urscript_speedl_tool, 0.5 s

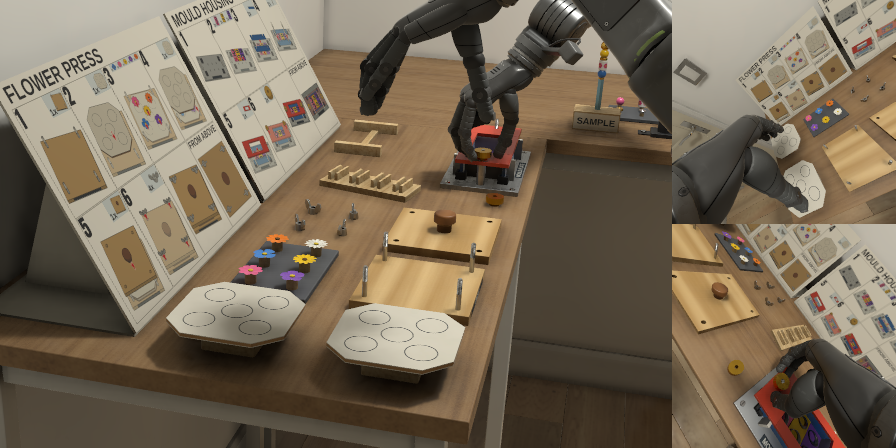R 241 478 1530, 0 100 1, -99 1 -17, 28, tips 15 25 124, 25 69 125, 6 69 125, -10 40 59, -22 41 52. L 105 282 1054, 0 100 0, 97 0 -25, 96, tips 15 12 123, 21 -106 124, 4 -106 125, -13 -107 122, -28 -104 102. Base. Camera 1340, 1 37 93, 100 -3 0

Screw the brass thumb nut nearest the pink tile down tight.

speedl(in_tool([-0.002, 0.001, 0.000, 0.00, 0.00, -1.30]), a=5) # right
rq_move(179) # right
set_thumb([-0.001, -0.002, 0.000]) # right
set_index([-0.002, 0.000, 0.000]) # right
set_middle([0.000, 0.000, 0.000]) # right
set_ring([0.000, -0.001, 0.005]) # right
set_little([0.001, -0.003, 0.009]) # right
speedl(in_tool([0.000, 0.000, 0.000, 0.00, 0.00, 0.00]), a=5) # left
rq_move(0) # left
set_thumb([0.000, 0.000, 0.000]) # left
set_index([0.000, 0.000, 0.000]) # left
set_middle([0.000, 0.000, 0.000]) # left
set_ring([0.000, 0.000, 0.000]) # left
set_little([0.000, 0.000, 0.000]) # left
set_base([0.000, 0.000, 0.000])
